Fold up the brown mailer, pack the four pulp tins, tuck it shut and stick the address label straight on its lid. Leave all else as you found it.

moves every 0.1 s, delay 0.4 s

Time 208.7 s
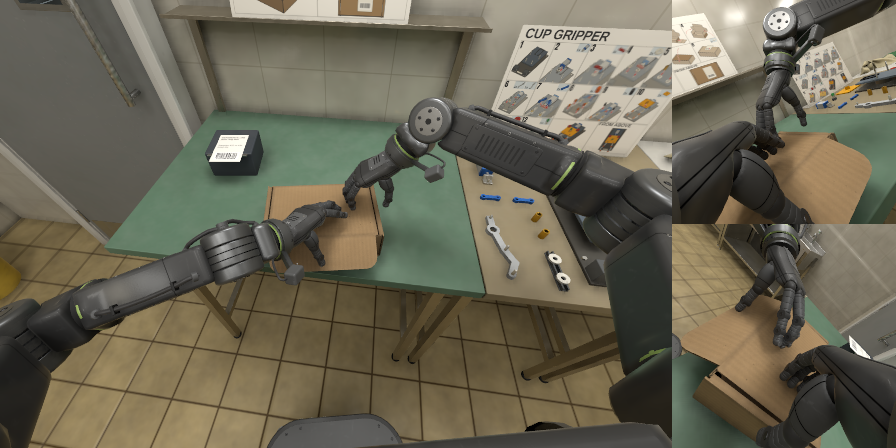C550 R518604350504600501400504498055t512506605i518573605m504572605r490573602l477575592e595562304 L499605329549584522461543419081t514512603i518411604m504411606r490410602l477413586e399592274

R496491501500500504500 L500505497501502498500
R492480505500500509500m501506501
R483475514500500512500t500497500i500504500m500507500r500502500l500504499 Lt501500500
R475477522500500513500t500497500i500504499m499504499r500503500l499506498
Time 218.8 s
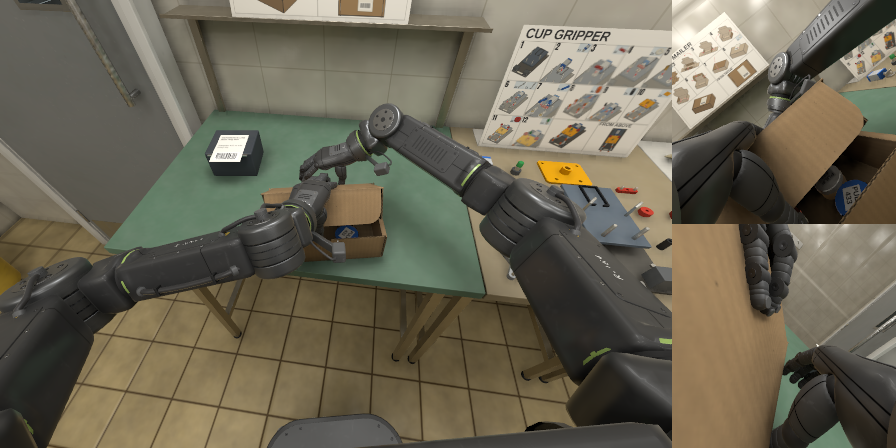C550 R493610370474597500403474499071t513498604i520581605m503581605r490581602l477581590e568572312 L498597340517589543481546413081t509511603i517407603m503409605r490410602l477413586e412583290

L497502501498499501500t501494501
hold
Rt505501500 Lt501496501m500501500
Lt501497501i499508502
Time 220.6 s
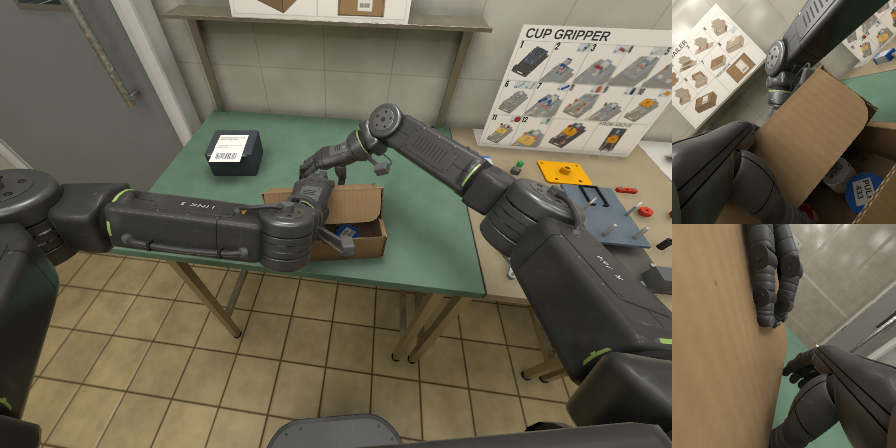C550 R493610370474597500403474499070t513498604i518581605m503581605r490581602l477581590e568572312 L496598342507590542483543411081t513508603i518412604m503411605r490410602l477413586e413558299

Li499511503
Li499512503
hold
Rt503499500 Lt499498500
Li499512502
hold
Rt502499500
Lt499498501
Lt499497501
Lt499497501
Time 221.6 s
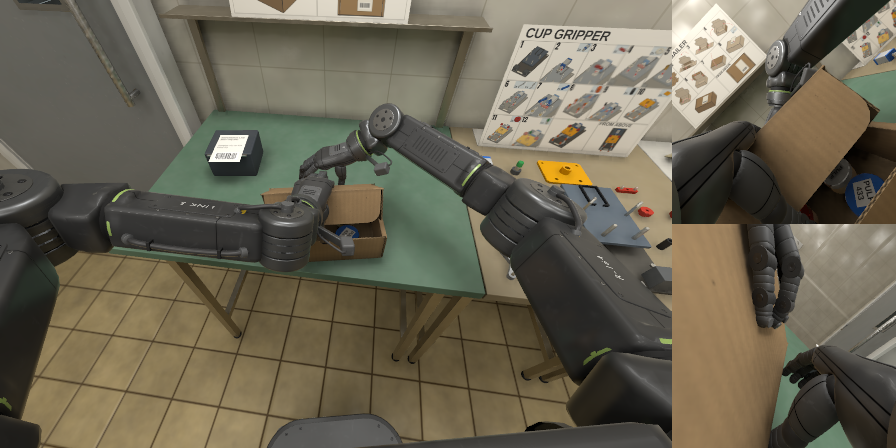C550 R493610370474597500403474499071t513498604i518581605m503581605r490581602l477581590e568572312 L496598342507590543483543411081t513508603i518413605m503411605r490410602l477413586e413558299

Rt502500501
hold
hold
hold
Rt502502500
Rt502503500
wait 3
Rt502501500
hold
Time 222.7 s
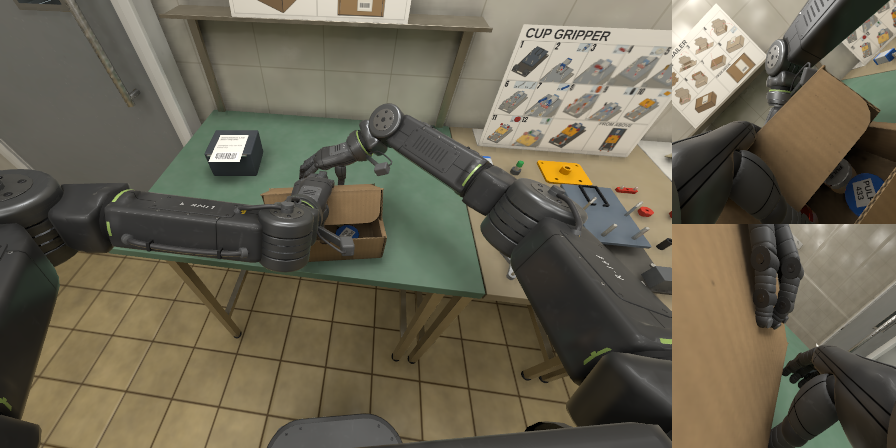C550 R493610370474597500403474499070t513498605i518581605m503581605r490581602l477581590e568572312 L496598342507590543483543411081t513509603i517413605m503411605r490410602l477413586e413558299

hold
Rt502500500
hold
hold
hold
Rt502499500
hold
Lt499497501
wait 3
Re498501500 L510503496497499502500t499493501i499513503m500502500r500502500l500501501e522461512
Re499497501 L509505497498495505500t498491502i499516504m500505500r500505500l500503502e541427517
L506505497498494507500i500516504e545422515
Rt501500500 L500505498497494507500t500494503i502508503m500502500r500501500l500501501e535445508
L497506497494496506500t501489503i502503501r500504500l500503502e521467502
L497507496491497504500t502474502i501509502m500504500e513478500
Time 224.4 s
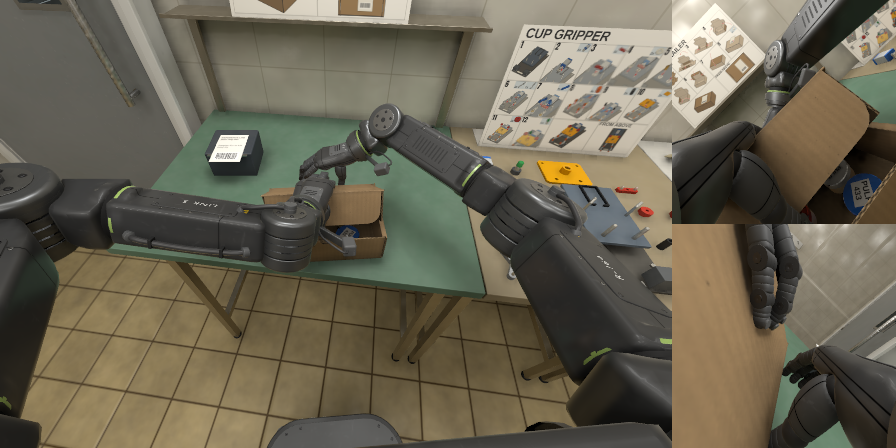C550 R493610370474597500403474499071t513497604i518581605m503581605r490581602l477581590e568573312 L498599342507590542483543411081t512508603i516413605m503412605r490411602l477413586e414557300

L497509496487498502500t502457498i500519504m500510501e509479498
L498510496482499501500t503447490i499531503m500516500e506480497
L498510491478499500500t502452489i499533503m500518500r500507501e501482496
L499509487475499500500t501460491i500530502r500506501e498486496
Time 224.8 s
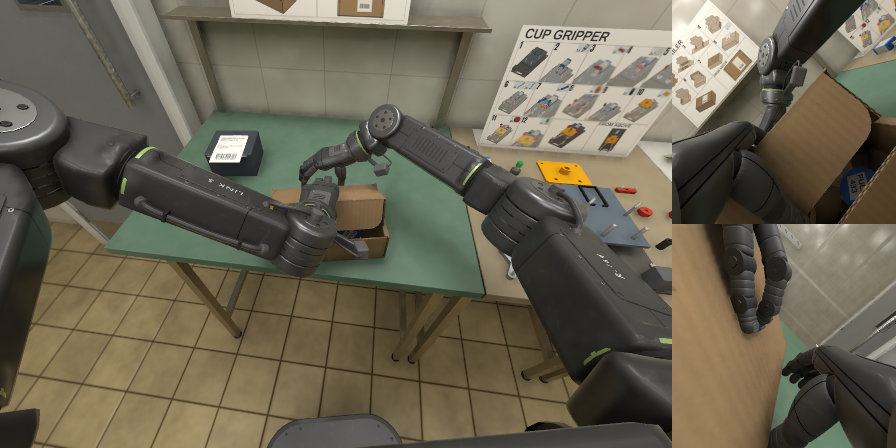C550 R493611370474597500403474499070t513498605i518581605m503581605r490581602l477581590e568572312 L498600341500591541485540410081t513507604i517413605m503413605r490416602l477417588e425538304

L500511485473499499500t499470494i500522503m501512501e496493497
L500513485473500499500t497481497i501517503m501510501r500501500e495498498
Rt499500500 L500512488478500499500t499487498i501514503m501509501
Lt499493499i501510502m501510501r500501500
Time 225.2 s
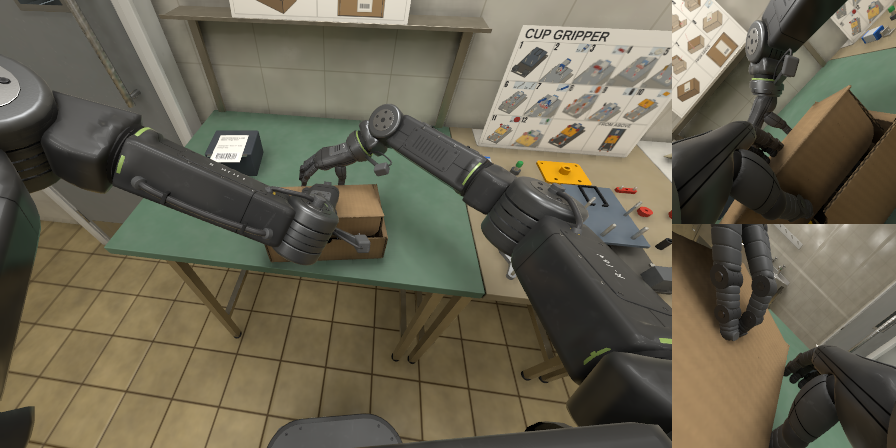C550 R493611370474597500403474499071t512498604i518581605m503581605r490581602l477581590e568572312 L498603339499596526486526405064t515490606i516414605m503414605r490420603l477418589e427531303

L500508494t498498500i501508502m501510502r500501500
Lt498504500i501507502m501510502r500501500
Lt498498499i501513502m501518502l500503501
Lt499499498i502514501m501518502l500508503
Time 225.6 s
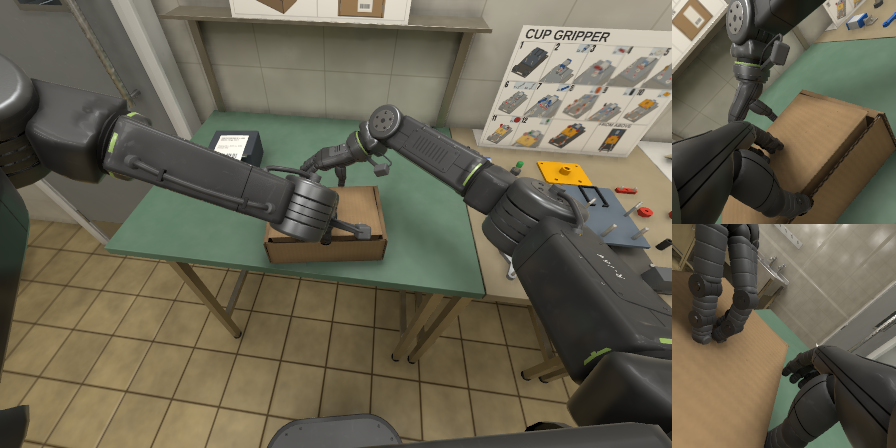C550 R493611370474597500403474499071t513497604i518581605m503581605r490581602l477581590e568572312 L498604335500600506486506401063t515486606i516413605m502408603r489418602l477418589e426529302

L500508496t499507500i502510502m501514503l500501500
L499503496t499510500m501512503r500500501l500498499
L499497497t499510500i501509502m501513503r500502500l500497499
L500494494t500512499i501504501m501509502r500498500l500496499
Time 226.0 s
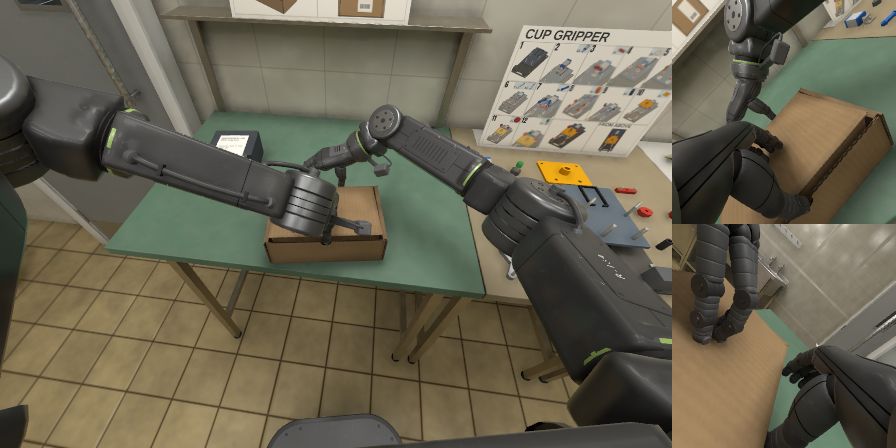C550 R493611370474597500403474499071t513497604i518581605m503581605r490581602l477581590e568572312 L498604335500600504486504401065t513488605i516412604m502407603r489417602l477420590e426529302

L500491491t500511499i500497500m501502501r500496500l500496498
L500493484l500495498
L500497479i500497500m500497500
L501503479
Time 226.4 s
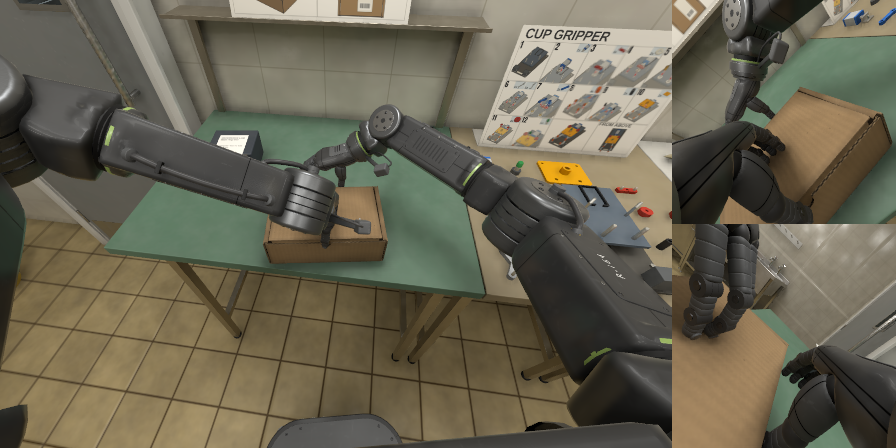C550 R493611370474597500403474500071t513497604i518581605m503581605r490581602l477581590e568572312 L498604334500600502486502401068t512497605i517419605m503415605r489418602l477420589e426528301

L500507483
L501510489e503503502
L500511494
L500509497
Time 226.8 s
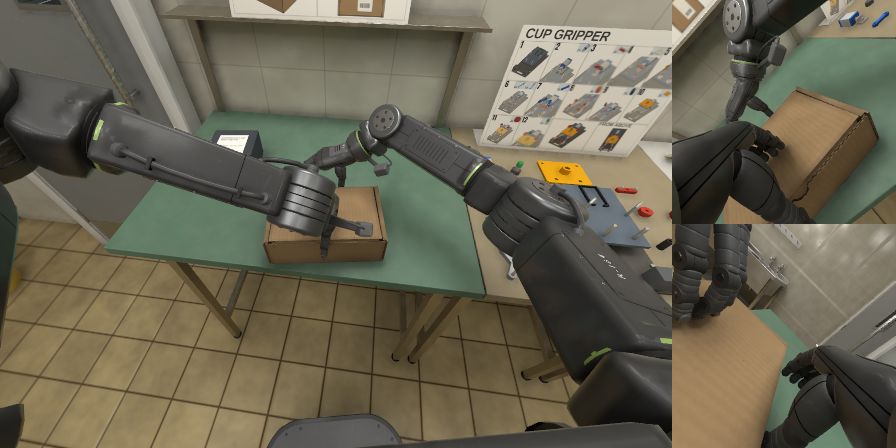C550 R493610370474597500403474499071t513497604i518581605m503581605r490581602l477581590e568572312 L498602329500600499486499401081t512507604i517413605m504414605r489414602l477416588e425527301

Lm500502501
Lm500503501
Lm501503501
Lm501504501
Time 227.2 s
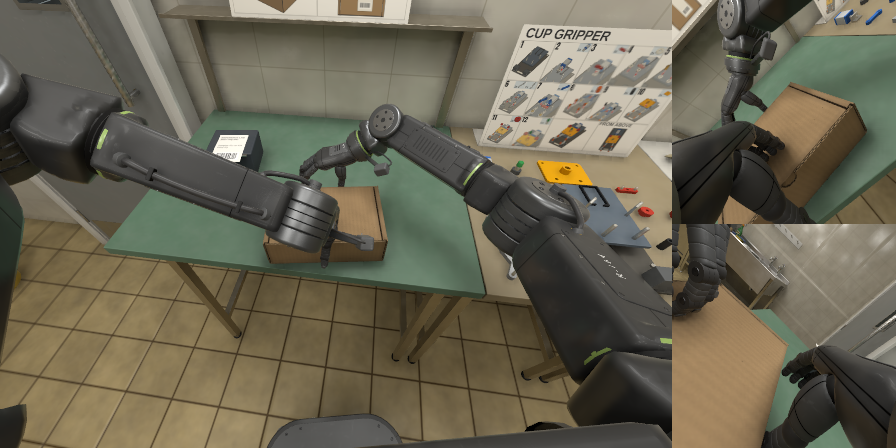C550 R493610370474597500403474500071t513497604i518581605m503581605r490581602l477581590e568572312 L498605326500600499486499401081t512507604i517414605m503412605r489414602l477416588e426528301

hold
Lm501505501
hold
R500496499 L498499499500500500500m501505501
R501478501500501498500 L492483503506499499500
R505460501500503496500t500503500i500496500m500497500r500498500l500497501 L482467508513499499500t500496500i500503500m500506501r500502500l500503501
R517454492500504494500t500509500i500490500m500492500r500492500l500492502 L470463515519498499500t500491500i500509500m499507500r500508500l500507503
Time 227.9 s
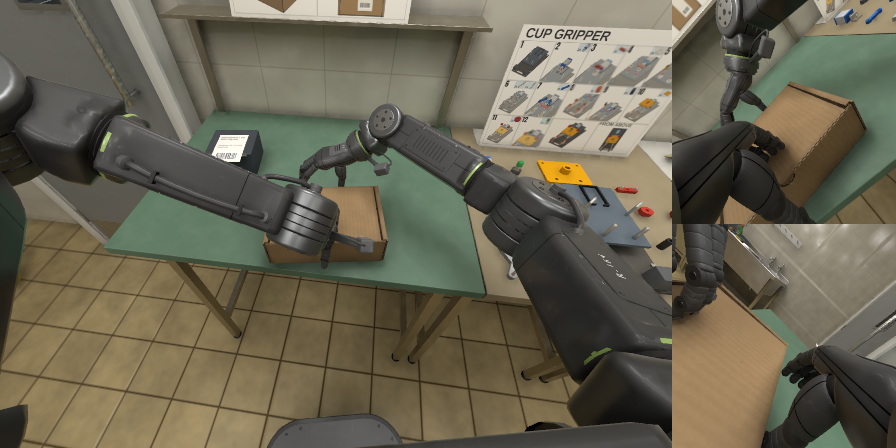C550 R493610370474597500403474499071t513497604i518581605m503581605r490581602l477581590e568572312 L498605326500600500486500401081t512507604i517414605m503412605r489414602l477416588e426528301

R532461480500505493500t500512500i500487500m500488500r500489500l500488502e542477493 L459471521523497499500t500488500i500512500m499511500r500511500l500511504e463493482
R544473468500505493500t500512500i500487500m500488500r500489500l500488500e556482484 L453482526524497498500t500489500i500512500m500511500r500511500l500512502e460502481
R552483463499505493500t500512500i500489500m500488500r500488500e561486477 L450488529525497498500t500488500i500512500m500512500r500511500l499512500e458509480
R555488460499505493500t500509500i500495500m500495500r500495500l500499499e560488472 L449492530525497498500t500487500i500512500m500512500r500512500e458516479
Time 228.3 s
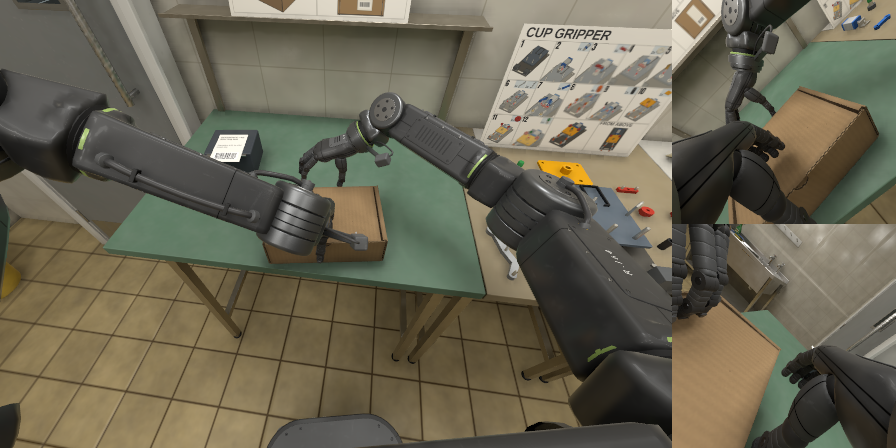C550 R494603370476597500403476501068t513499604i518579605m503580605r490580602l477578591e569569312 L495600328501600508487508401076t512505605i517416605m504417606r489415602l477418589e424526300

R556490458498505493500t500503500i500496500m500495500r500495500l500499500e557489469 L447494531525497498500t500494500i500502500m500501500r500507500l499500499e458521478
R556490458498505493500t500503500m500497500r500497500e554489465 L446498533526497498500t502480497i500509499m500505499r500507500l500501500e456533477
R553490460498505493500t500503500i500497500m500498500e548489465 L444501535526497498500t500499500i500504500m500504500r500503500e454547474
R539493470t501515497i499492499m500495499 L443504537526497499500t500495499m500504499r500504500e455558470
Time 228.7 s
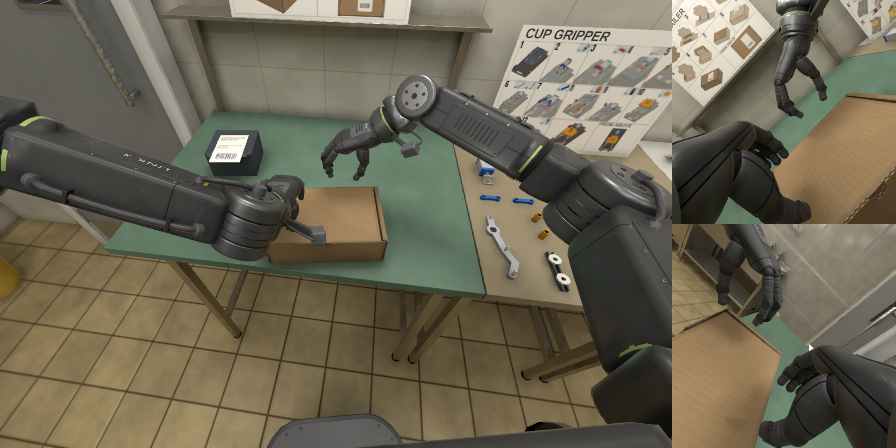C550 R507595362484599502402484507039t513513605i518564605m503565605r490566602l477564592e584563309 L481594337502594533490533406048t512491605i517431605m503431606r489429602l477434592e412525294

Rt500503500i500499500m500499500 L441505538526496499500t501482494i500512497m500509498e464557471
R509499492t500498500i500502500 L440506539526496499500t500502500i501500500m500501500e472546474
R503500497499500499500e501499499 L440506540526496498500t500506501i500498500e482536480
L441506540526497498500e491529488
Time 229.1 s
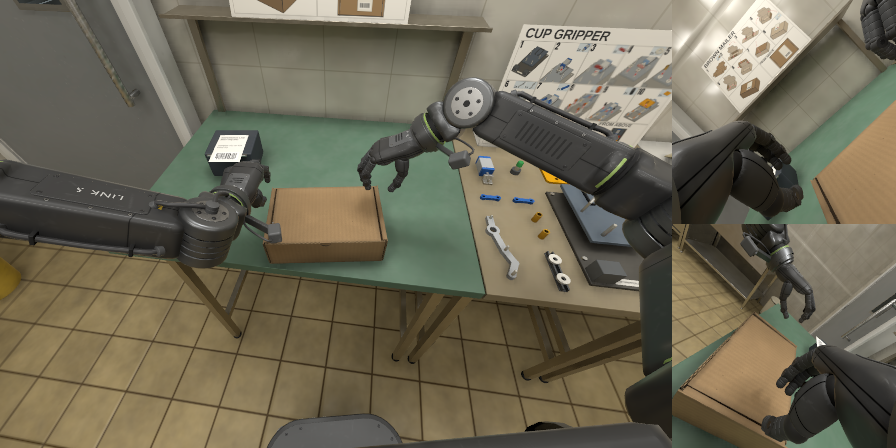C550 R524592350491600502401491513031t513517605i518561605m503562605r490562602l477564592e602559298 L464592349503582557494557418028t513479604i517439605m503437605r489436602l477436592e398534287

L446506537525497499500
L460505526518498499500
L478503514511499500500
hold
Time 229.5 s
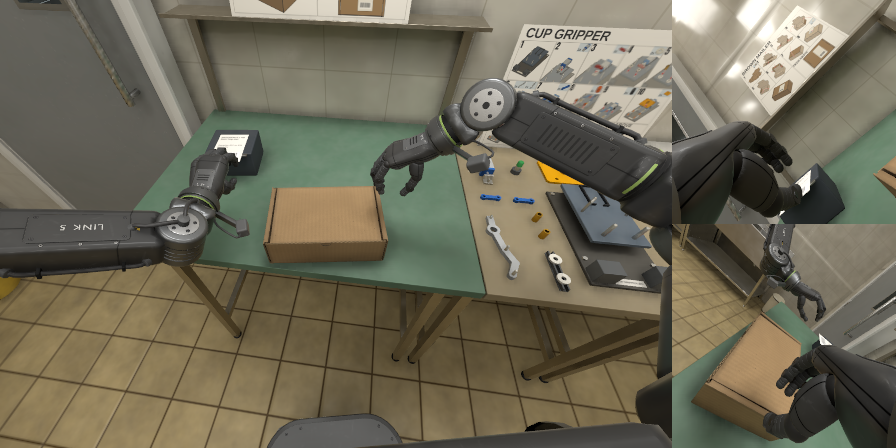C550 R528591347493600501401493514030t513519604i518561605m503561605r490562602l477564592e607558294 L446593362501563577498577437026t513479604i518440605m503439605r489438602l477436592e388549278

hold
hold
hold
hold
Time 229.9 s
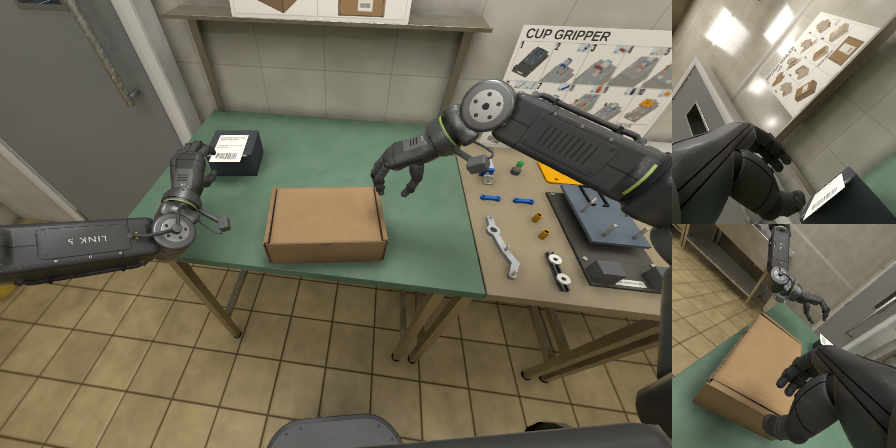C550 R529591347493600501401493514031t513518604i518561605m503561605r490562602l477564592e607558294 L434594371500548588500588452031t513482604i517439605m503439605r489438602l477436592e387555276

hold
L500499500
hold
L500498500
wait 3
L500516511
L500531523
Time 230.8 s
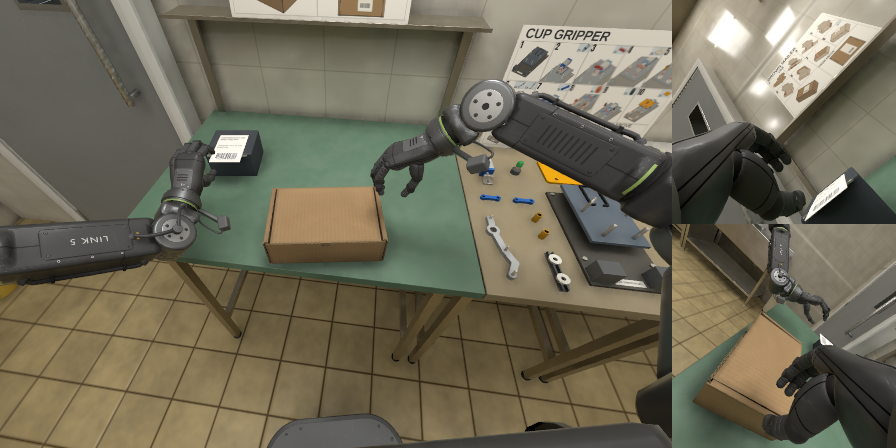C550 R528591347493600501401493514031t513518604i518561605m503561605r490562602l477564592e607558294 L434594371500547588500588453031t513482604i517439605m503439605r489438602l477436592e387556276

L500538533500499500500e527521528
R500500500 L501533537e530519529
L501521535e528514526
L501511530e523510520
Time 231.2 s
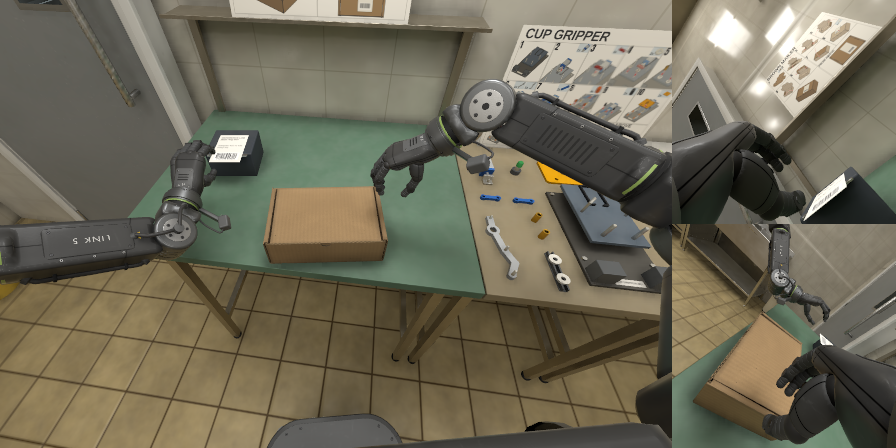C550 R529591347493600501401493514031t513518604i518561605m503561605r490562602l477564592e607558294 L434596373500547588500588453031t513482604i517439605m503439605r489438602l477436592e387556277

L500504520
hold
hold
L500499501t500498500i500502500m500503500r500503500l500503500
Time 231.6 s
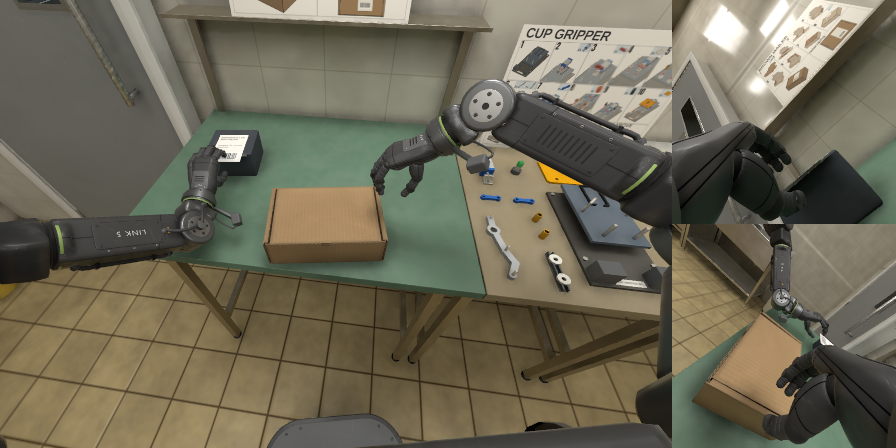C550 R528591347493600501401493514031t513518604i518561605m503561605r490562602l477564592e607558294 L434606386500547588500588453031t513482604i517439605m503439605r489438602l477436592e397563286

Lt500496500i500504500m500505500r500506500l500505500
Lm500505500l500505500
L500499499t500496500i500504500m500505500r500506500l500505500
Lt500497500i500504500m500505500r500506500l500505500
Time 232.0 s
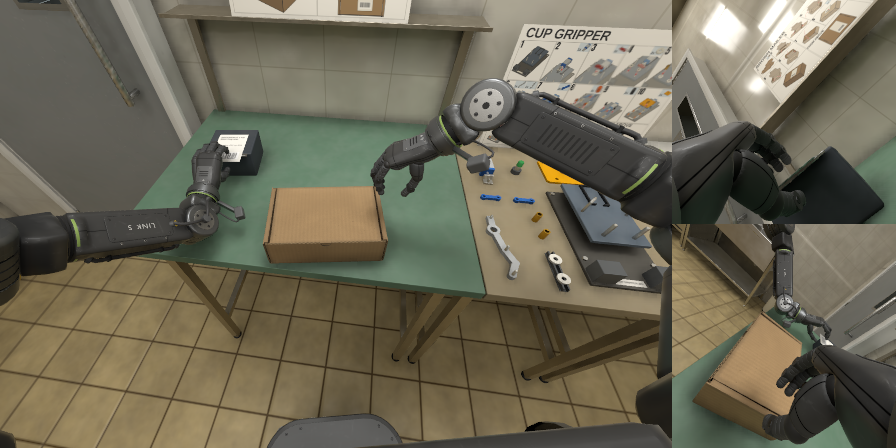C550 R528591347493600501401493514031t513518604i518561605m503561605r490562602l477564592e607558294 L434607388499547588500588453031t513482604i517439605m503439605r489438602l477437592e399563288

Lt500497500m500505500r500506500l500505500
Lt500497500i500504500m500505500r500506500l500505500
Lt500497500i500504500m500505500r500506500l500505500
Lt500496500m500505500r500506500l500505500
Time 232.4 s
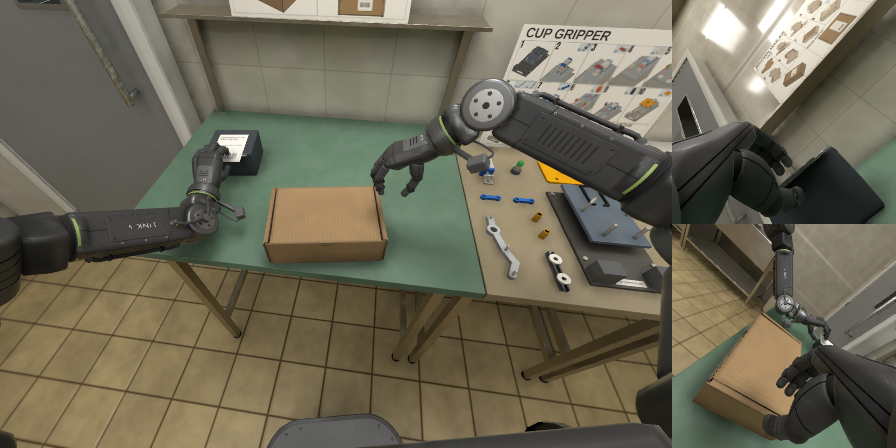C550 R528591347493600501401493514031t513518604i518561605m503561605r490562602l477564592e607558294 L434607389499547588500588453021t513478604i517444605m503445605r489445602l477443592e399564288

Lt500496500i500504500m500505500r500506500l500505500
Lt500496500i500504500m500506500l500505500
Lt500496500i500504500m500502499r500501499l500505500
Lt500496500i500504500m500500499
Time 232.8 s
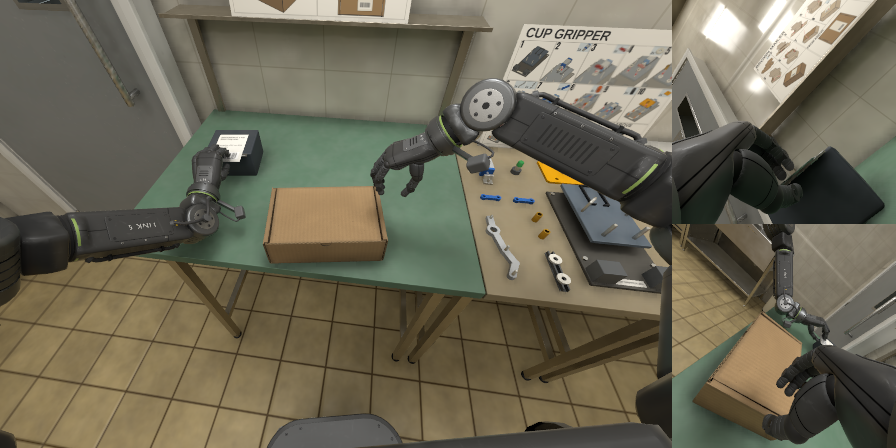C550 R528591347493600501401493514031t513518604i518561605m503561605r490562602l477564592e607558294 L434607389499547588500588453013t513475604i517448605m503451605r489452603l477449592e399564288

Lt499496500i500504500
Lt499496500i500504500
Lt500496500i501500500
Lt500495500i500499500
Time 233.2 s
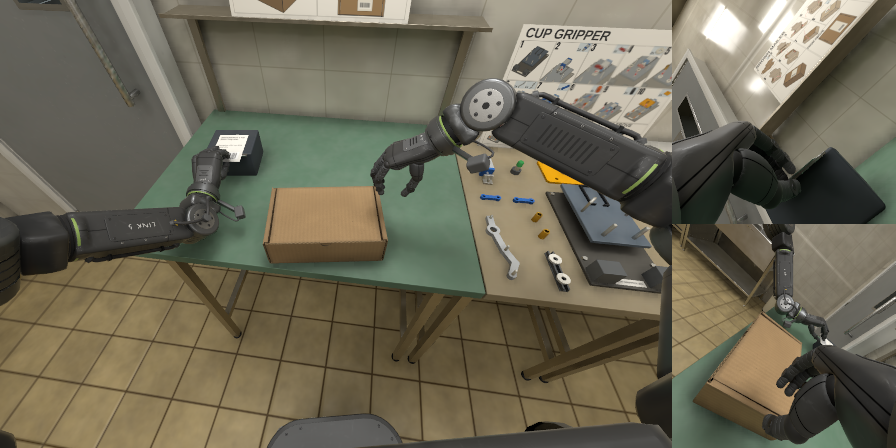C550 R528591347493600501401493514031t513518604i518561605m503561605r490562602l477564592e607558294 L434606389499547588500588453004t513470604i517453605m503454606r489456603l477455592e399563288

Lt502483493i499510496m501505498r501502499l500502500
Lt505468481i498520490m501509495r501504498
Lt507460469i498527485m501514493r501506497
Lt507462471m501514492
Lt506464472r501506497l500501500
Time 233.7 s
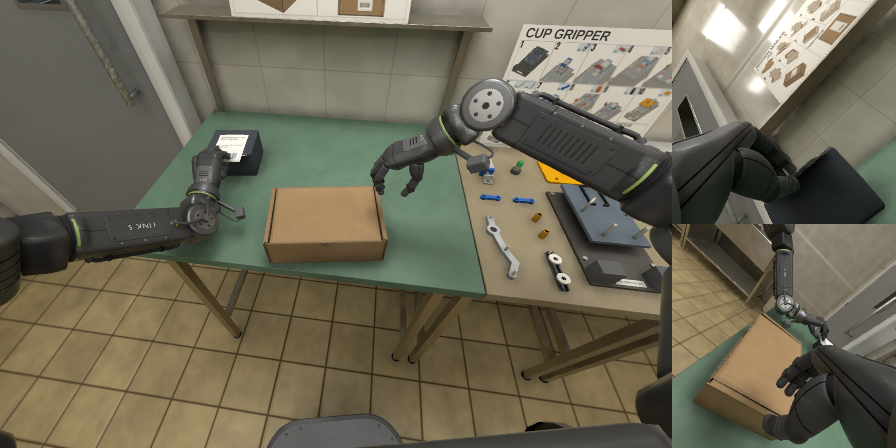C550 R528591347493600501401493514031t513518604i518561605m503561605r490562602l477564592e607558294 L434607389499547588500588453001t513467605i518453606m503453605r489455602l477456592e399564288

Lt506464473m501514492r501507497
Lr501506497
hold
hold
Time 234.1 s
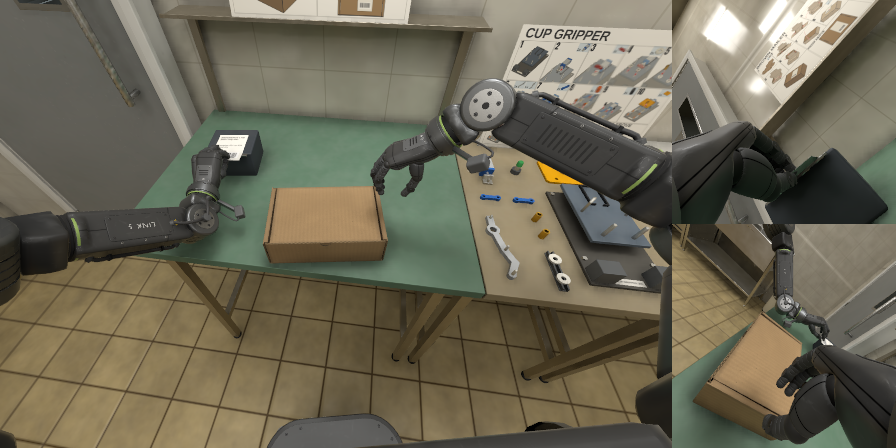C550 R528591347493600501401493514031t513518604i518561605m503561605r490562602l477564592e607558294 L433606389499546589500589454000t513463603i518455605m503454605r489455602l477458592e399563288

L501495492
L501488485
L501478478
L501467471e479480483
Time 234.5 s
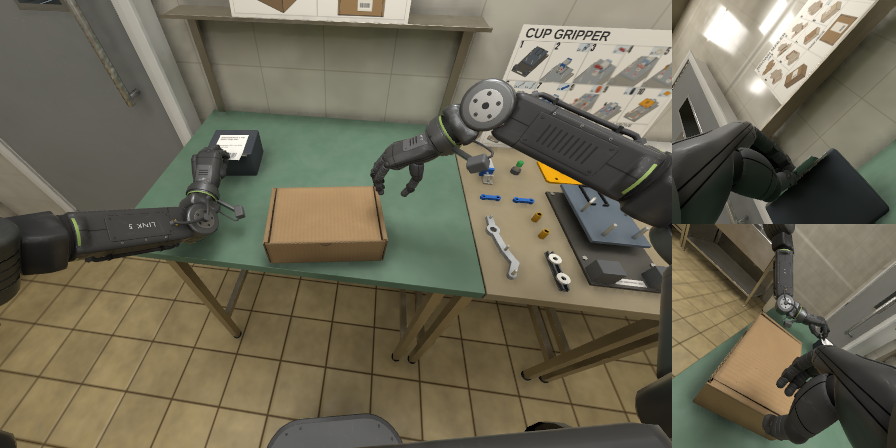C550 R528591347493600501401493514031t513518604i518561605m503561605r490562602l477564592e607558294 L433606389499546589500589454000t513463603i518455605m505454605r489456601l477459592e399563289

L500457469e478475481
L500452470t505468476i498527484r500502500
L500449470t505470478i498528483m499515492
L504449468
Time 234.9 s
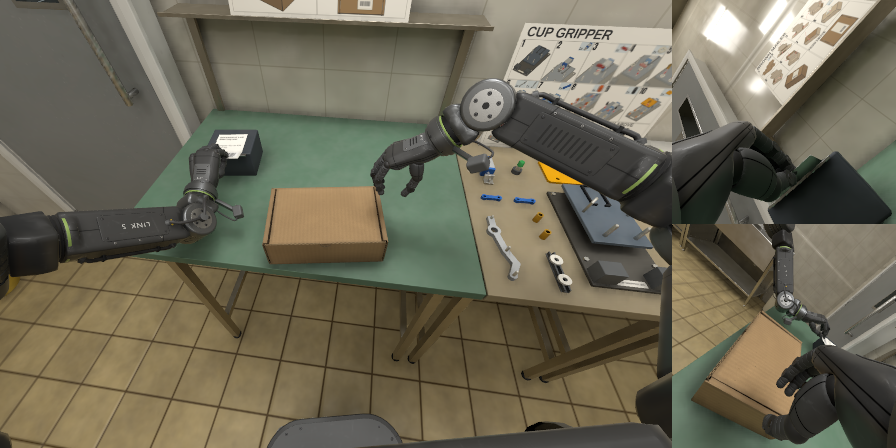C551 R528591346493600501401493514031t513518604i518561605m503561605r490562602l477564592e607558293 L434604386499547588500588453000t513462603i518455605m505455604r490456601l477459592e396561285

L520460469e489483487
L539475470i498528483r500501500
L555488473e513505517
L562495475500500500500e518521522
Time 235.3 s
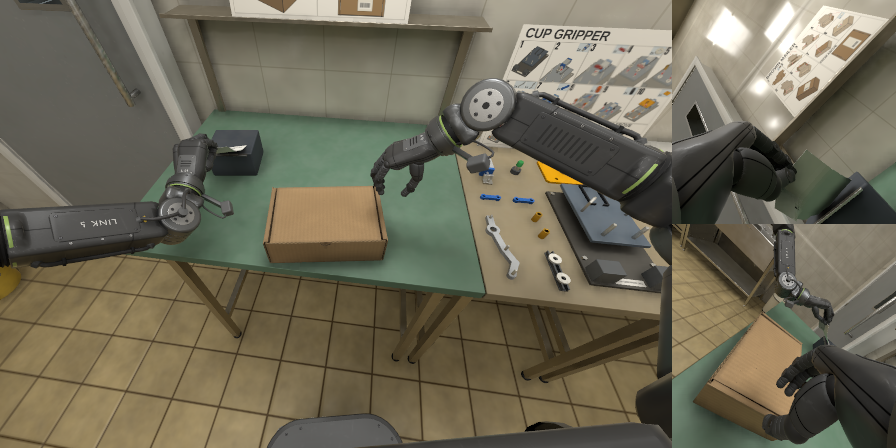C550 R528591347493600501401493514031t513518604i518561605m503561605r490562602l477564592e607558294 L434590377499547588500588453000t514459602i518454606m505454605r490461600l477459592e389554279

L564497476t504470479m501514491r501502500e521532523
L563497475e526541523
L564497474e531550522
L565497474e537570515
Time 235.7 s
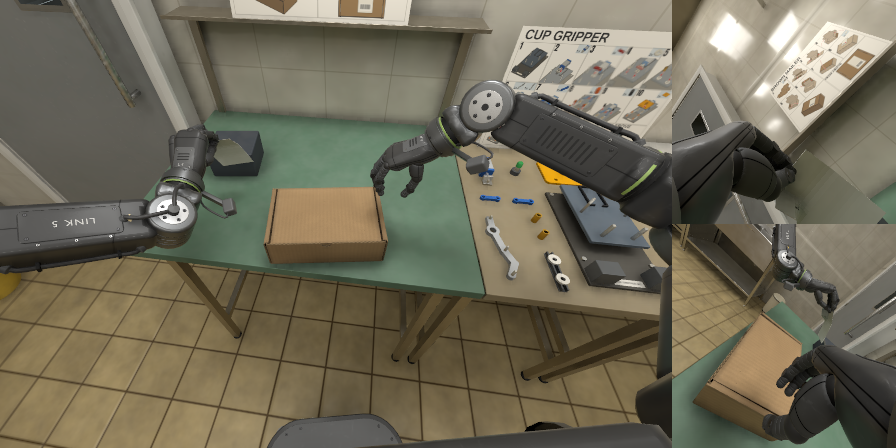C550 R529592347493600501401493514031t513518604i518561605m503561605r490562602l477564592e607558295 L443581368499547588500588453000t514460602i517454606m503455605r490461600l477459592e387551277

L565497474e546589505
L563497475500499500500e558597497
L560498475e567592490
L559499475501498499500e574579487
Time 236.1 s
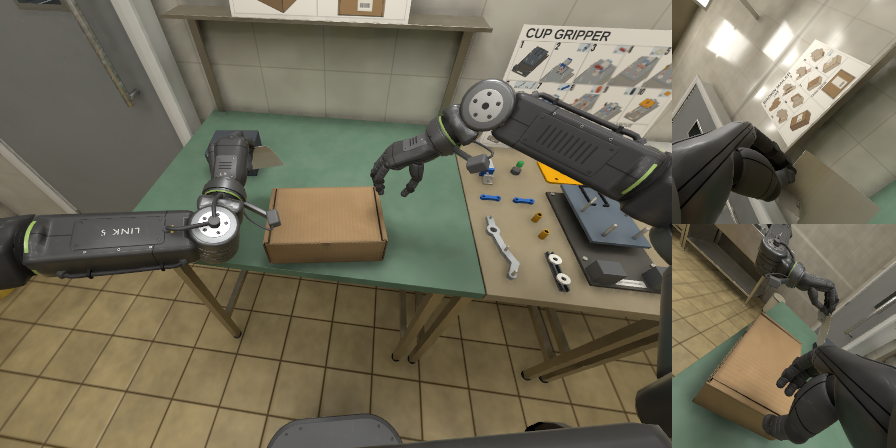C550 R528591347493600501401493514031t513518604i518561605m503561605r490562602l477564592e607558294 L463579361499547588500588453000t513460602i517454606m504455605r491463600l477459592e394561284

L556504476t504471480i498529482m501515491r500501499e572565483
L551510479e565551480
L536510485e546533484
L520506491e526518489
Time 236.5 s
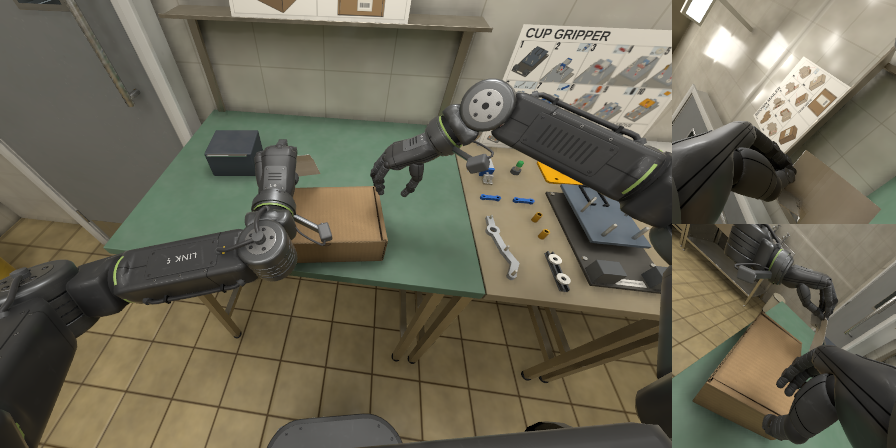C550 R528591347493600501401493514031t513518604i518561605m503561605r490562602l477564592e607558294 L483579353499548588500588452000t513460602i517454606m504455605r491463600l477459592e410589285

Le510507496
hold
hold
hold
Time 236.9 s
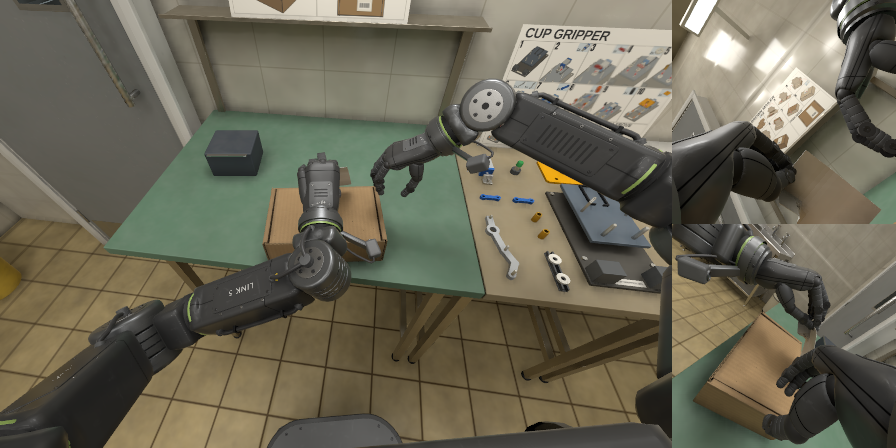C550 R528591347493600501401493514031t513518604i518561605m503561605r490562602l477564592e607558294 L499581347498548588502588452000t513460602i517454606m503455605r491464599l477459592e430607280

Lt504472481m502515490r500499500
hold
L498500499
hold
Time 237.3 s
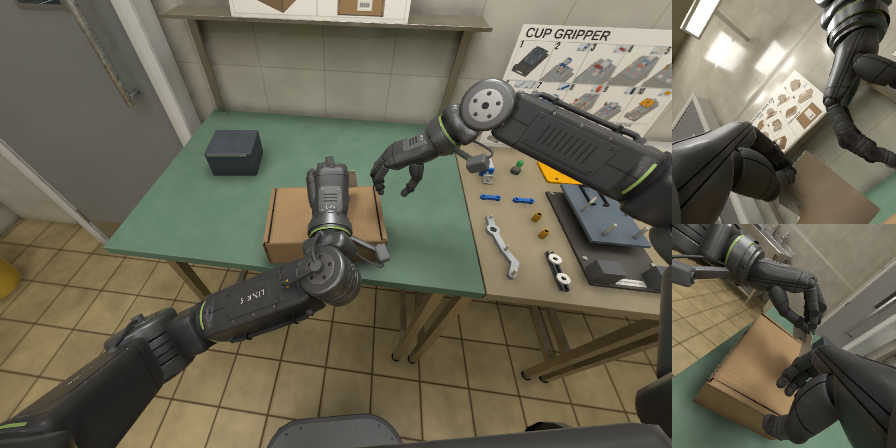C550 R528591347493600501401493514031t513518604i518561605m503561605r490562602l477564592e607558294 L501581346498547588502588453000t513460602i517454606m502455605r491464599l477459592e433608279

hold
hold
Lt503472482
hold
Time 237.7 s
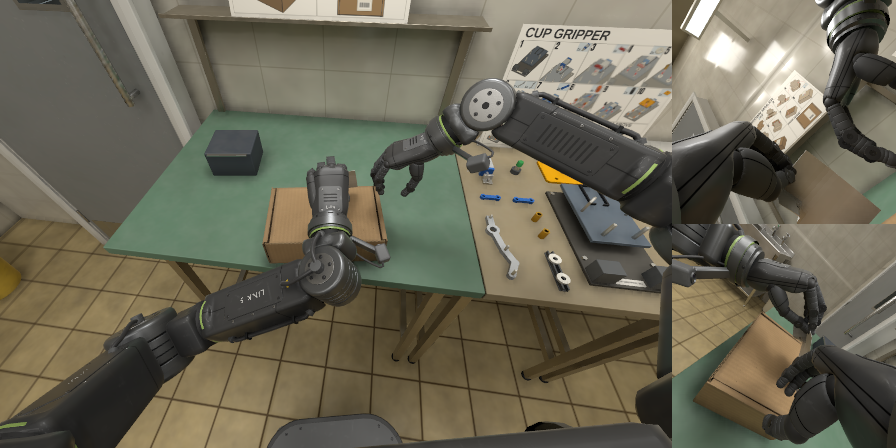C550 R528591347493600501401493514031t513518604i518561605m503561605r490562602l477564592e607558294 L501581346498547588502588453000t513460602i517454606m503455605r491463599l477459592e433608279

hold
L499497498t501478487i498524486m501512492r499498501
L499494498t500485493i498520490m501510494e505503497
L499492498t500491496i499516492m501508495r499497502e507505495
L499492499t500494498i499513494m501507496e508506494
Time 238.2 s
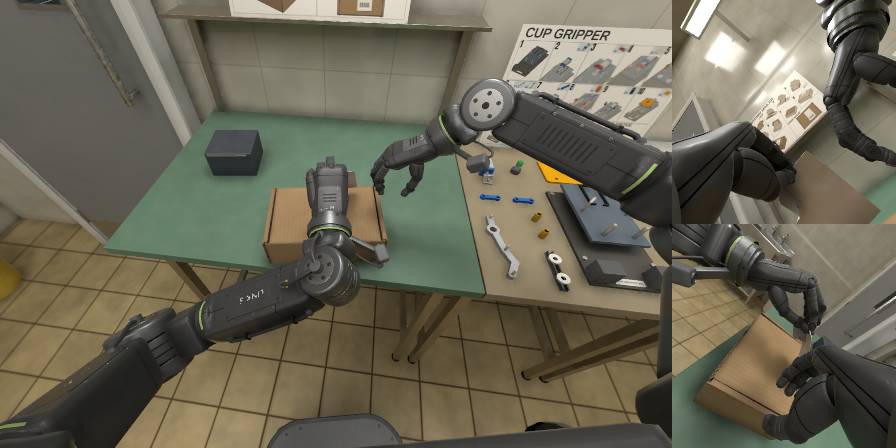C550 R528591347493600501401493514031t513518604i518561605m503561605r490562602l477564592e607558294 L501581346498547588502588453000t513460602i517455606m503455605r491463599l477459592e433608279

Lt500495498i498511495m499507496r500498501e506504496
Lt500495498i499509496m500506496
Lt500495499i498508497m501506497
Lt501496499i500507497m501504498
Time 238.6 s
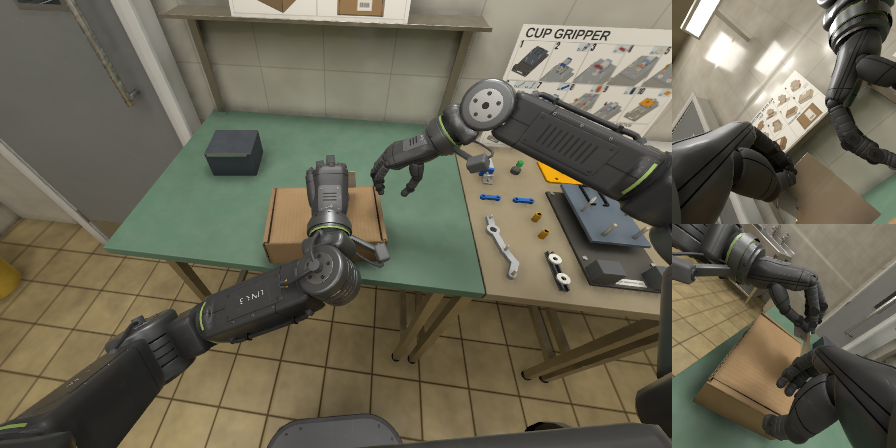C550 R528591347493600501401493514031t513518604i518561605m503561605r490562602l477564592e607558294 L501580346498547588502588453000t513462603i518455605m505455605r490461600l477459592e434609279

Lr500499501
Lm500503498
L499500498500499501500t500496499i500505498
L500505495500498502500e506506493
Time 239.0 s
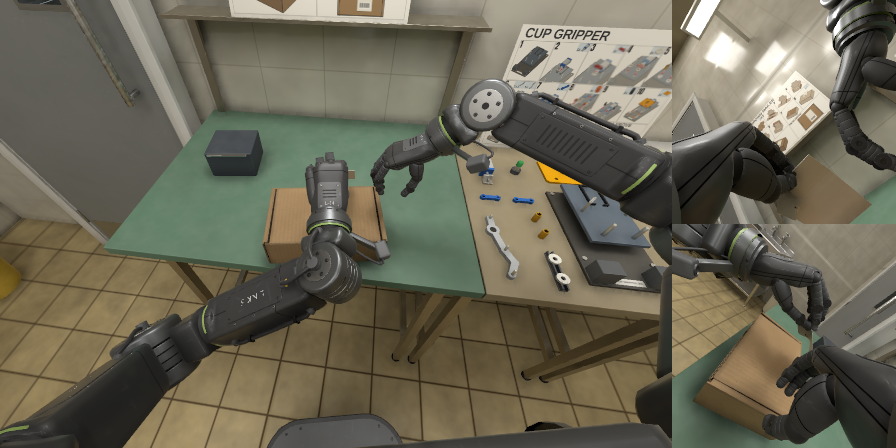C550 R528591347493600501401493514031t513518604i518561605m503561605r490562602l477564592e607558294 L501579346498547588502588453000t512464603i517456605m503455604r490460601l477459592e435610277

L501510492500497504500m500502499e511513484
L502515489500496505500e515518477
L502516488500495506500e517519475
L501512491e513513481
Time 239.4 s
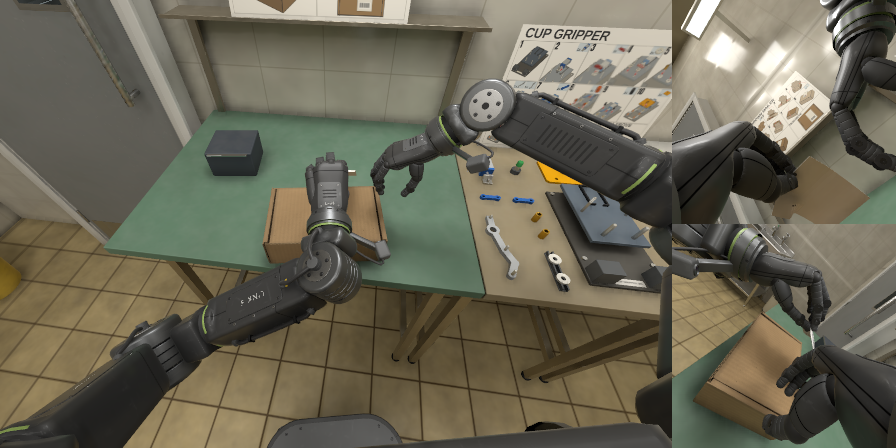C550 R528591347493600501401493514031t513518604i518561605m503561605r490562602l477564592e607558294 L501579346498547588502588453000t513465604i518456605m504456604r490459602l477459592e435610277

L500507494
L500502497500499501500
hold
hold
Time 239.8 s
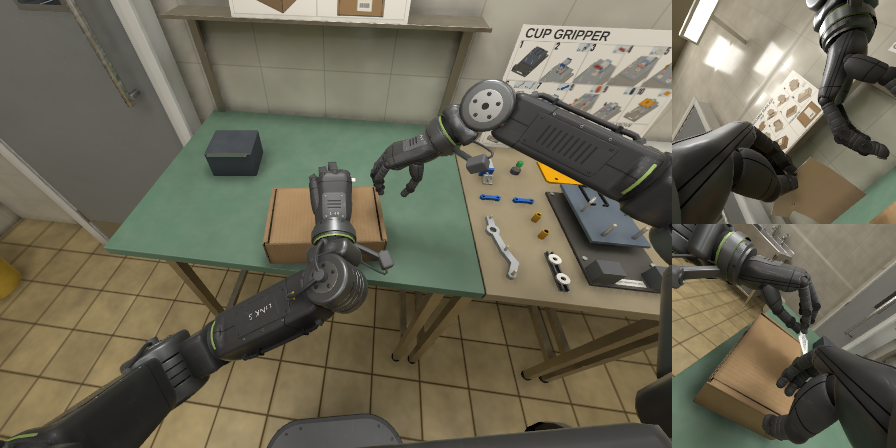C550 R528591347493600501401493514031t513518604i518561605m503561605r490562602l477564592e607558294 L502583343492547588499588453000t513466604i518457605m504456604r490459602l477459592e439615272

hold
L499503496500498499500
L499507494500495498500e510507489
L499510493e512510484
